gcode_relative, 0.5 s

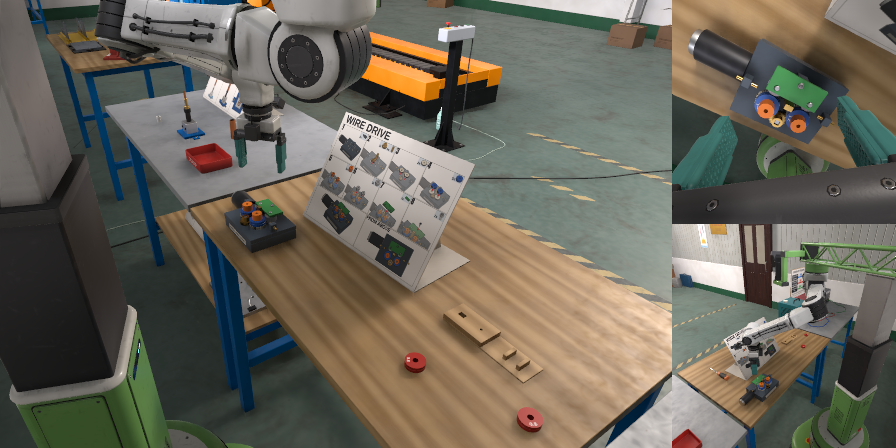R 263 463 178, -1 0 -100, 87 -50 -1, 94. Base. Camera 205 -677 695, 18 83 -52, 98 -21 0

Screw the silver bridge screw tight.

M2
